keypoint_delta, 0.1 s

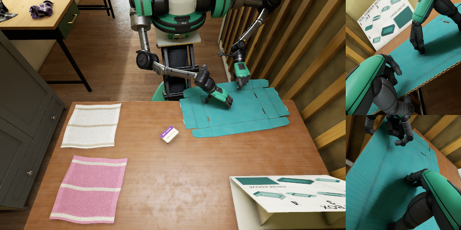R 241 757 574, 3 100 -1, 100 -3 -5, 96, tips 15 -10 122, 21 106 124, 3 110 124, -13 107 122, -28 104 102. L 360 746 673, 3 95 -31, -11 31 94, 26, tips 17 -18 107, 16 -75 108, 6 -44 74, -10 -40 66, -21 -39 60. Base. Camera 774, 0 84 55, 100 0 0

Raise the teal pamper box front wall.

R500509500502498501485503503t499503501i500500500m501489503 L500495494499498501498502509t500497498i500500500m500500500r500500500l501500500 B500500500
